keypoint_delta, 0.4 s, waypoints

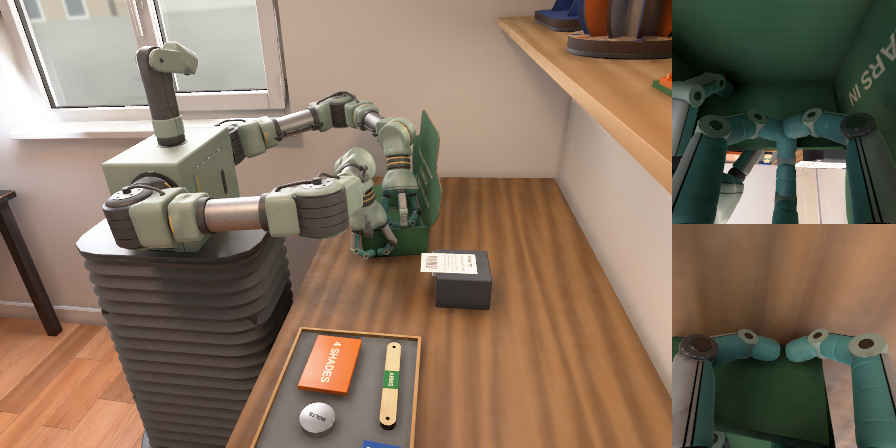R 58 611 1010, 18 98 0, -84 15 51, 10, tips 0 -13 131, 11 5 129, -13 7 133. L 125 556 1033, -2 86 -51, 87 26 41, 0, tips 0 7 133, 4 -4 132, -7 -1 133. Base. Camera 622, -3 46 89, 100 7 0

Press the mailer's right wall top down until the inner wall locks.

R493500466490501501509498493t500503498i499503501m509494493 L500502458490499499489499502t500499498i499503498m505500497 B500500500
